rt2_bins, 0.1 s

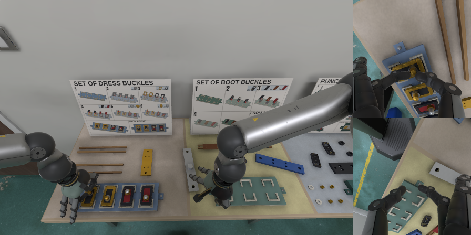R 314 -144 81, 0 1 -100, 84 54 1, 25, tips 0 -22 145, 23 97 134, 0 21 147, -23 100 131. L 361 325 37, 1 1 -100, 88 -48 1, 8, tips 0 15 130, 23 -95 135, 0 -11 131, -23 -96 135. Base. Head -3 49. Camera 133 -3 717, 66 -3 -75, -5 -100 0

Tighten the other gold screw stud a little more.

0 128 128 128 128 128 128 204 128 128 128 128 128 128 128 128 128 128 128 128 129 128 128 128 128 97 255 128 128 128 128 129 128 128 128 128 128 130 129 128 128 128 128 128
